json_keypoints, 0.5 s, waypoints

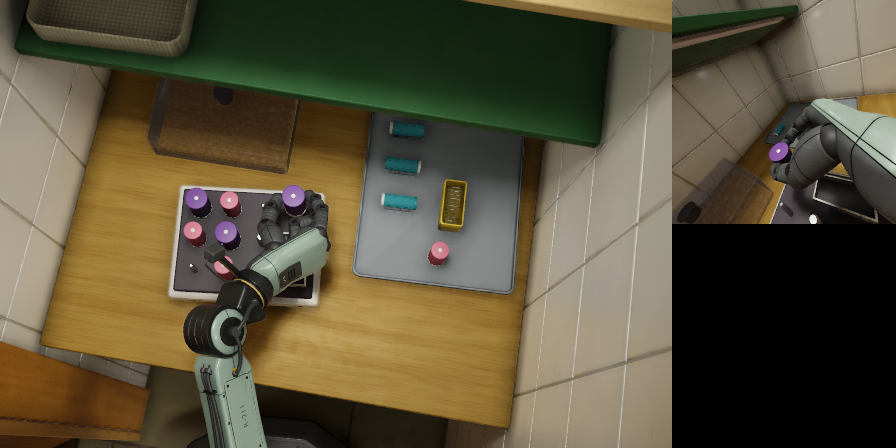R 536 264 994, 66 56 -50, 65 -76 0, 17, tips 19 31 148, 20 79 150, 8 54 76, -13 52 68. Base. Camera 261 -8 2273, 21 15 -97, 57 -82 0
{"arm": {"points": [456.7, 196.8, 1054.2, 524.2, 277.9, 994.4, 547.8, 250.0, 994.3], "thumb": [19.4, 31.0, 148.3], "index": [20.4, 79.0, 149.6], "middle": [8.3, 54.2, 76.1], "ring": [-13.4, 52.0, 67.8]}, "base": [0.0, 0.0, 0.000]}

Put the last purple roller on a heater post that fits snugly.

{"arm": {"points": [458.4, 196.8, 1022.7, 531.0, 271.9, 962.8, 544.4, 256.0, 962.8], "thumb": [24.4, 64.9, 136.3], "index": [26.9, 44.7, 136.3], "middle": [8.3, 53.4, 76.6], "ring": [-13.4, 52.1, 67.8]}}
